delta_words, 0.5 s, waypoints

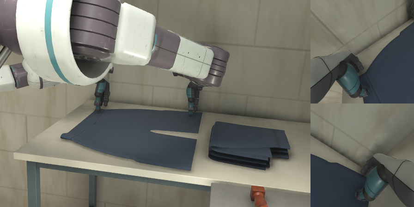R 196 473 1627, -1 100 0, 17 1 98, 62, tips 21 17 153, 30 99 154, 6 99 154. L -217 464 1593, 0 100 0, -18 0 -98, 62, tips 22 -17 153, 30 -99 155, 6 -99 154. Base. Camera 500, 2 27 96, 100 -6 0

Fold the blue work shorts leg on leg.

R down 7 close 1t500499500i500500500m500500500 L down 7 open 1t500501501i500500500m500500500 B500500500
